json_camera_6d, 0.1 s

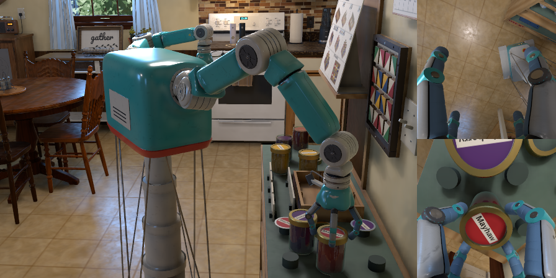R 296 223 1119, 2 94 33, 96 7 -26, 72, tips 0 -43 123, 42 0 123, 0 42 123, -43 0 123. L -17 -259 2095, 2 95 32, 88 14 -46, 126, tips 0 73 123, 73 0 123, 0 -73 123, -73 0 123. Base. Camera 687, -2 -95 -32
{"right": {"position": [0.296, 0.223, 1.119], "rotation": [0.266, -0.325, 0.908, 0.964, 0.068, -0.259], "gripper": 0.072, "thumb": [0.000, -0.043, 0.123], "index": [0.042, 0.000, 0.123], "middle": [0.000, 0.042, 0.123], "ring": [-0.043, 0.000, 0.123]}, "left": {"position": [-0.017, -0.259, 2.095], "rotation": [0.478, -0.290, 0.829, 0.878, 0.137, -0.459], "gripper": 0.126, "thumb": [0.000, 0.073, 0.123], "index": [0.073, 0.000, 0.123], "middle": [0.000, -0.073, 0.123], "ring": [-0.073, 0.000, 0.123]}, "base": [0.000, 0.000, 0.000]}

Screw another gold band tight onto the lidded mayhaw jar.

{"right": {"position": [0.296, 0.223, 1.119], "rotation": [0.266, -0.325, 0.907, 0.964, 0.067, -0.259], "gripper": 0.077, "thumb": [0.000, -0.046, 0.123], "index": [0.045, 0.000, 0.123], "middle": [0.000, 0.045, 0.123], "ring": [-0.045, 0.000, 0.123]}, "left": {"position": [-0.016, -0.259, 2.095], "rotation": [0.478, -0.290, 0.829, 0.878, 0.137, -0.459], "gripper": 0.126, "thumb": [0.000, 0.073, 0.123], "index": [0.073, 0.000, 0.123], "middle": [0.000, -0.073, 0.123], "ring": [-0.073, 0.000, 0.123]}, "base": [0.000, 0.000, 0.000]}
